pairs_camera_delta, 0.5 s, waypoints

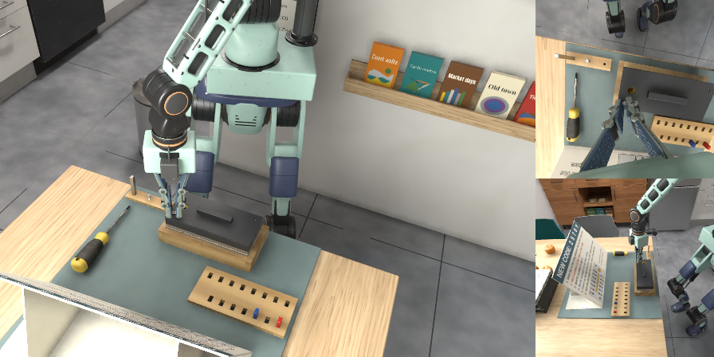R -196 61 1030, -9 73 67, 99 0 13, 7. Base. Camera 864, 9 -73 -68

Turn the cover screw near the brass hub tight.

position x=+1 y=-3 z=+0 rotation rx=+0.9 ry=+0.1 rz=+0.3 grip=+15
